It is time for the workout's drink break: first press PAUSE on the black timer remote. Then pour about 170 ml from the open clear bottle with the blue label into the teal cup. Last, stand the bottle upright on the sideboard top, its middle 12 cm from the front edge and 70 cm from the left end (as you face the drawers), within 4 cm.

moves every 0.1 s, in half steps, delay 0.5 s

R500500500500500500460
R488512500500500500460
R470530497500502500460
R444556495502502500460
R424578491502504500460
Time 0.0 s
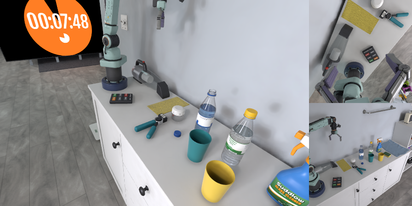C532 R507518441500600500481500402092e452471480

R408594490502504500460
R400602488502506502467
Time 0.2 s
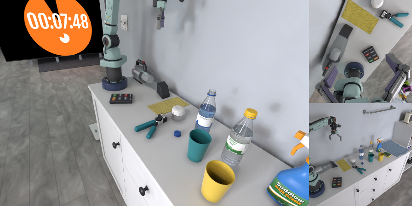C532 R507518441500600500481500402083e451471480

R398604490502508502500
R398606490502508502500
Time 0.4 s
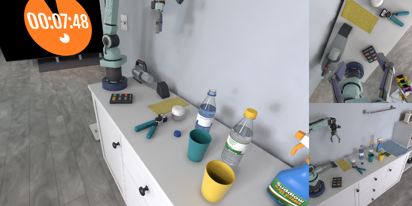C532 R503522441500600500480500402049e449470482

R400606490502508502500
R402608490502508502500
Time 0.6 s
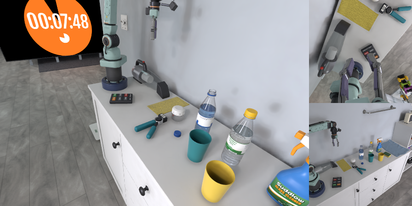C532 R496529440500600501479501402012e445469484

R404610490502508502500
R406612492502506500500
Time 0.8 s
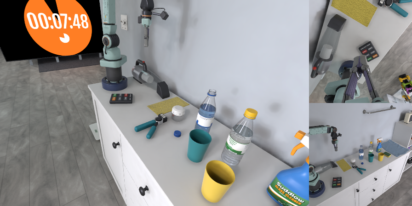C532 R487538439500600502477502403000e442469485

R408614492502506500500
R412616493502506500500
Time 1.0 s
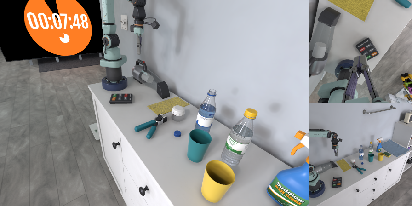C532 R479547439500600502475502403000e440469486

R418618493502508502500
R428620493502506502500
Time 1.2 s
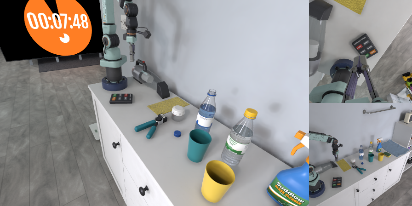C532 R471556438499600503473503404000e441469484

R444612495502506502500
R462596497
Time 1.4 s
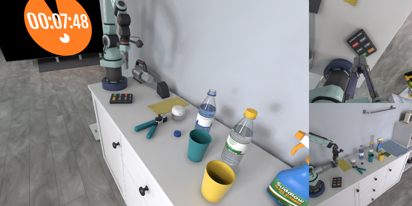C532 R463566437500600504471504404000e443470481

R480568498
hold
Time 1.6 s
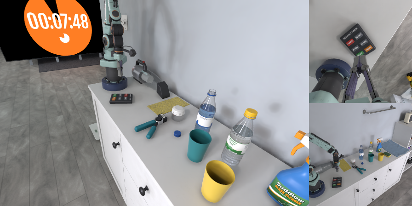C532 R456576437499600505470504405000e448471474

R498514500
hold
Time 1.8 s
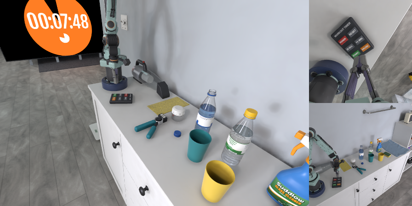C532 R450586436499600506468505405000e454475464

hold
R500502500
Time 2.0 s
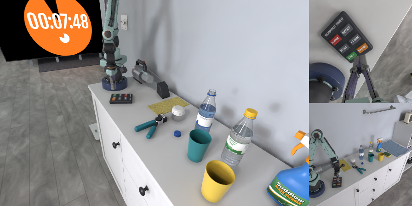C532 R448593436499600506467505406000e457480456

R500518500
R500536500
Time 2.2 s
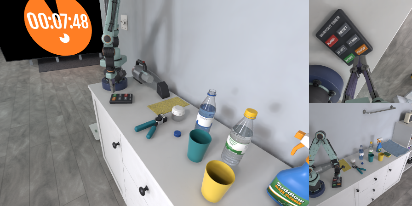C532 R448595436499600506467505406000e458481455

R500548500
R500548500
R500542500
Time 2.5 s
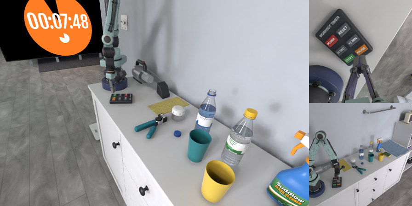C532 R448595436499600506467505406000e458481455

R500532500
R500520500
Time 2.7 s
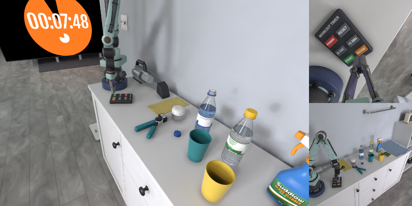C532 R448597436499600506467505406000e459483452

hold
R500502500
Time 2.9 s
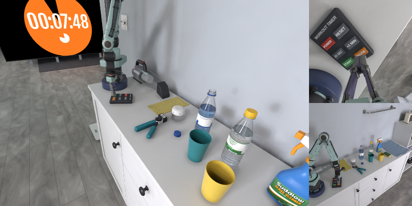C532 R448601436499600506467505406000e461487448

R500494500
R500482500
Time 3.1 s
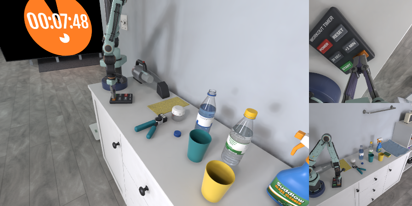C532 R448605436499600506467505406000e462489445

R500468500
R500458500
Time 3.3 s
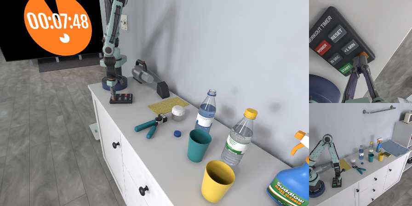C532 R448605436499600506467505406000e462490445

R500456500
R500468500
hold
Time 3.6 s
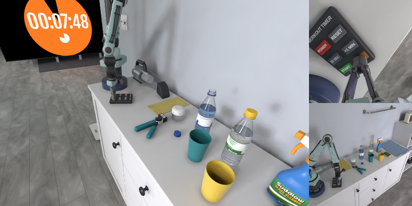C532 R448604436499600506467505406000e462489446

hold
hold
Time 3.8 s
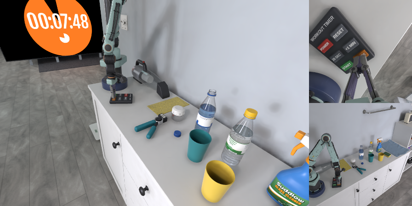C532 R448601436499600506467505406000e461486449

hold
R518478488498500494540
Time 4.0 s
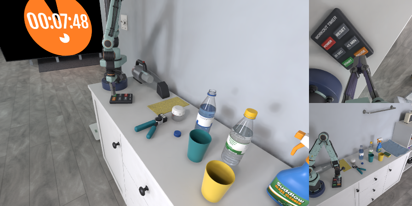C532 R448597436499600506467505406000e459483452

R538458475496500486540
R569446455492500476540
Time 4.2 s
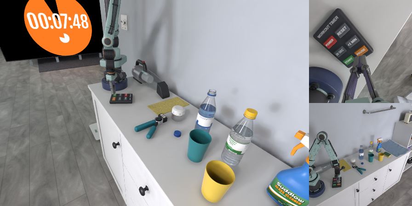C532 R448597436499600506467505406000e459483453

R593450442491498470540
R609460432489498464540
R615468426489498460540
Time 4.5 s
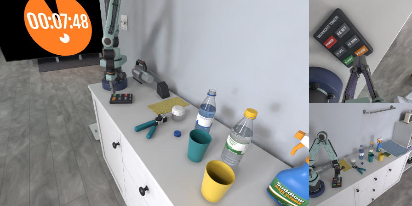C532 R448596436499600506467505406000e459482453

R617476424487498458540
R619480424485498456528
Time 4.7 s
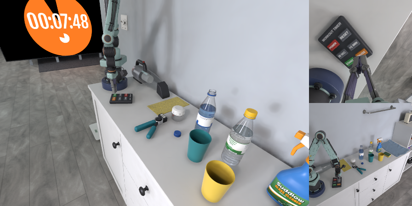C532 R453592433505600504467505406012e457479457

R619482424485498454500
R619484426485498452500
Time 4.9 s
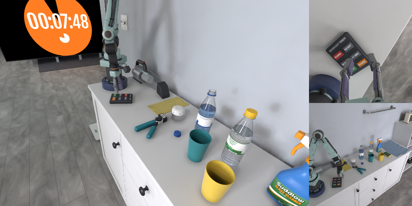C532 R462588427514599500468505405050e456479458

R619486426485498452500
R621490426485498452500
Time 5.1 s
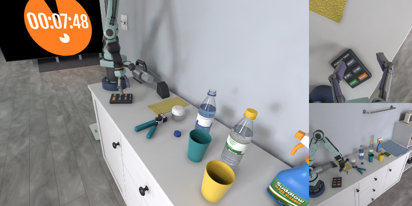C532 R471586421526597497469505405082e456480456

R621492426485498454500
R621494426485498454500
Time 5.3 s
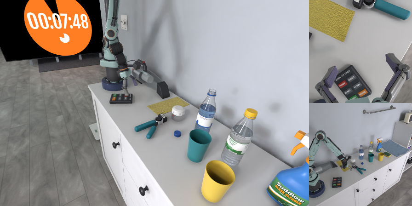C532 R481584414538592493471504404092e458482453

R621496426485498456500
R621498428485498458500
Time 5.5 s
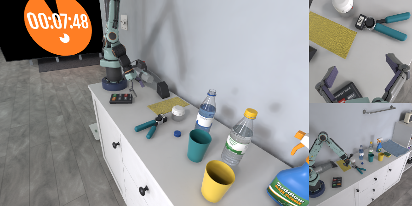C532 R491583408550586489472504404092e459485449

R621502432487498460500
R617506438489500464500
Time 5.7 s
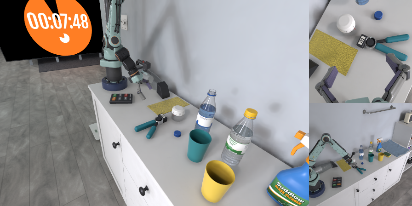C532 R501582401561578486473504404092e460489444

R601512450491500470500
R581514463492500478500
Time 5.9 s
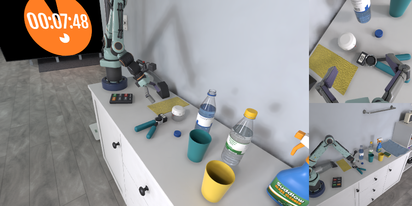C532 R511582395570569484475503403092e462495440

R550512479
hold
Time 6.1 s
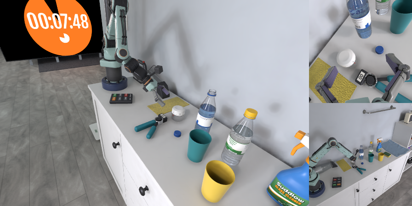C532 R521581389578560481476501403092e464501435

hold
hold
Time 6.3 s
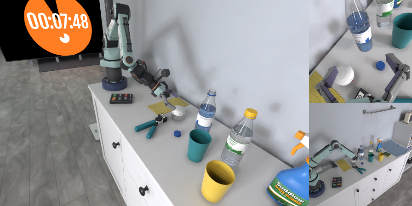C532 R530582384583552480476501403092e466508432

hold
R526512492
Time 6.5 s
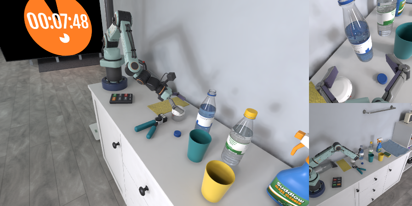C532 R535583382585548479476500403092e468513430

R554524485
R584536479
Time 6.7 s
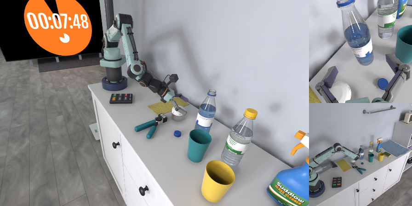C532 R536583382586547479476500403092e468514430

R592538480
R582534481
R566528487
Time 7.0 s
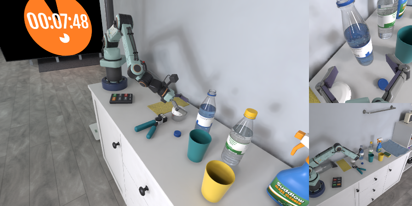C532 R536583381586547479476500403092e469514430

R540518491
hold
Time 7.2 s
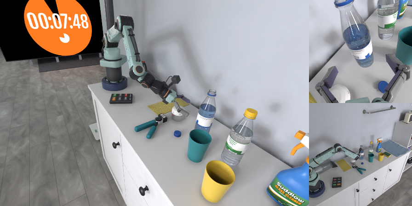C532 R542586380586547479476500403092e472520429

hold
hold
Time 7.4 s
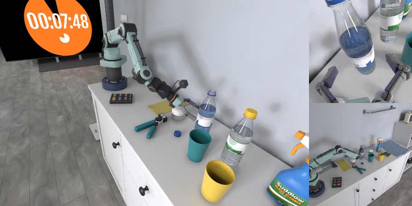C532 R549589378586547479476500403092e475527429

hold
R500500500500500500460
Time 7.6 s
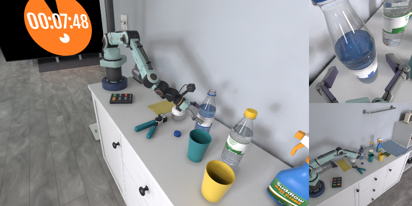C532 R555591377586547479476500403092e477532429

R500500500500500500460
R500500500500500500460
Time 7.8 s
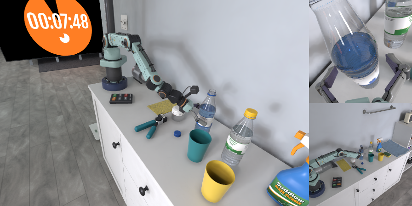C532 R556592376586547479476500403092e477533429

R500500500500500500460
R498500500500500500460
R500502500500500500490
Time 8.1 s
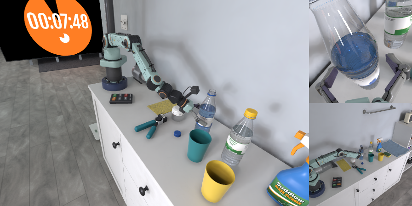C532 R556592376586547479476500403092e477533429

R494490500500500500490
R482468498500500500490
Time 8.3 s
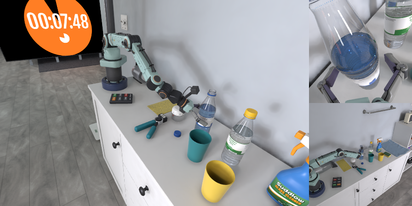C532 R556592376586547479476500403074e477533429

R456448491494504506500
R426434483484508516500
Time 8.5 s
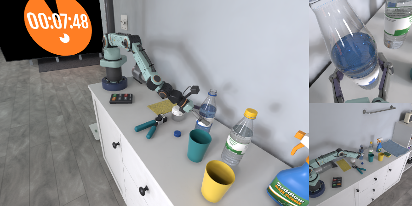C532 R556592376586547479476500403061e477533429

R404438474476510528500
R395450464469512533500
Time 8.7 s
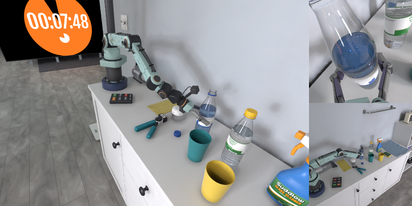C532 R556592376586547479476500403061e477532429

R399466454467514535500
R407480444467516535500
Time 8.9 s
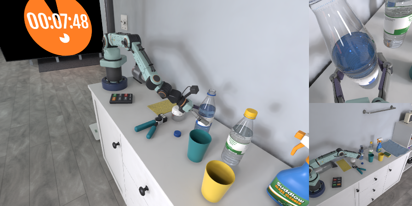C532 R554590376585547479476500403061e476528429

R415488437467516535500
R423494431467516535500
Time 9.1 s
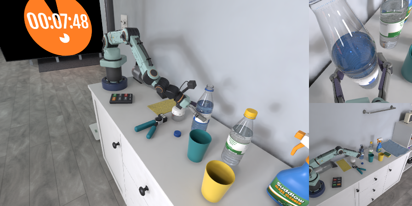C532 R548584375582550474474494404061e474518431

R431502427467514535500
R439508421467514535500
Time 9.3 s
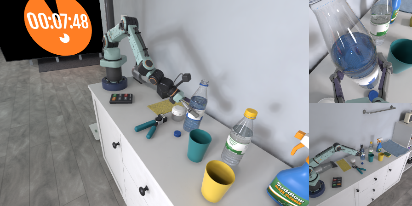C532 R539580372576556467472483406060e473511434

R449514413467516535500
R460520407467516535500
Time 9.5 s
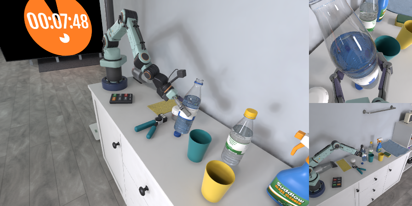C532 R531579368568560459470472409060e473508435

R470526401467516535500
R480534396467514535500
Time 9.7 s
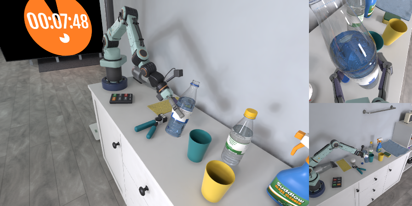C532 R525579362560563450469461413061e473508436

R492538402469514531500
R505540418476512526500
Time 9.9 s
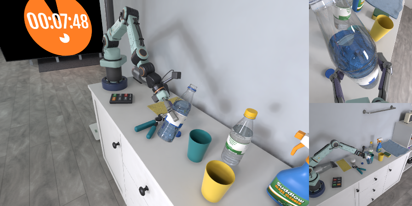C532 R520580355551564442471450419061e475510436

R513532446484508518500
R510518472490504510500
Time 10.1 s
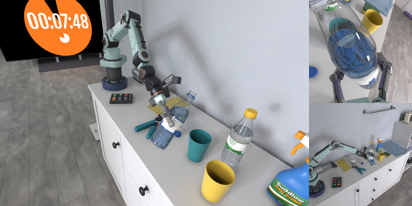C532 R516582348542563434473440425061e477516434

hold
R502500498
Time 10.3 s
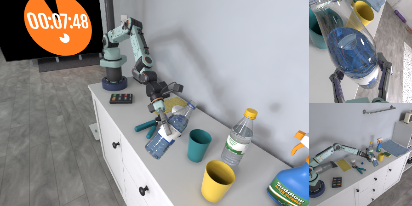C532 R514585339532561427477431432061e478526431

hold
hold
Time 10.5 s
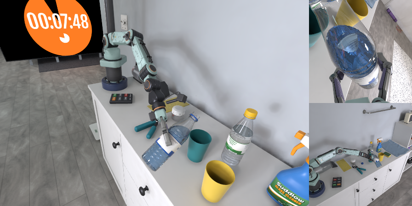C532 R515588332525558422480425437061e478537429

R498502498494500510500
R496504496488500520500
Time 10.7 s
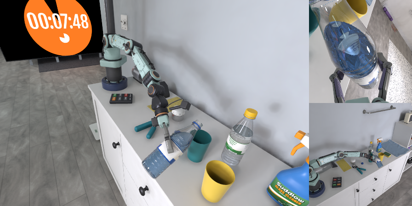C532 R516590330523557421482423439061e478541429

R492502496479500532500
R490492494475500538500
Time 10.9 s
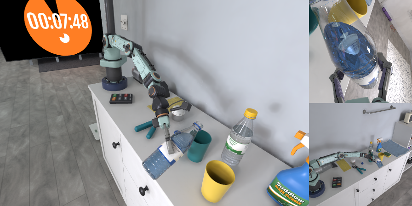C532 R516590330523556420482422440061e478541429

R490482494475500540500
R494472496475500538500
